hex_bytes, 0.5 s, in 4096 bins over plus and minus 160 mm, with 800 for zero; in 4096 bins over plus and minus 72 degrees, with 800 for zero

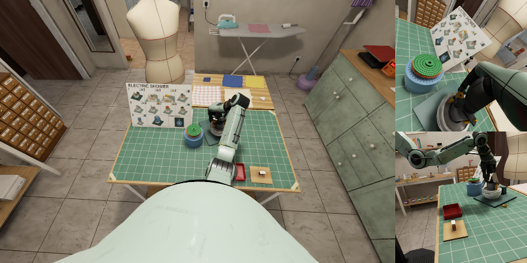R 103 741 612, 0 100 0, -65 0 76, 8, tips 20 36 148, 21 73 150, 8 53 77, -13 50 69. Camera 1750, 0 81 58, 100 0 0

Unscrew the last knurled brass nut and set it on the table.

7FE7F67EF8017FA5C7FFF8008008008008008008008008007FF81D7EF
